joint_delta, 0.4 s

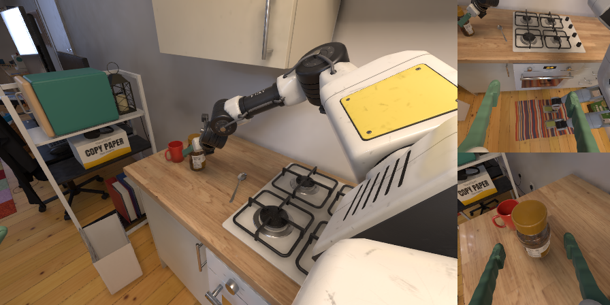R joints -41 131 39 88 -31 -28 147, 774 -552 121, 71 -30 -63, -38 -92 0, 112. L joints 144 41 -97 117 -38 36 -89, 441 27 345, -16 -70 -69, -98 22 1, 124. Torso joints 476. Camera 170 -67 577, 57 -64 -52, -75 -67 0

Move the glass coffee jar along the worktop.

R404552504357578554477500
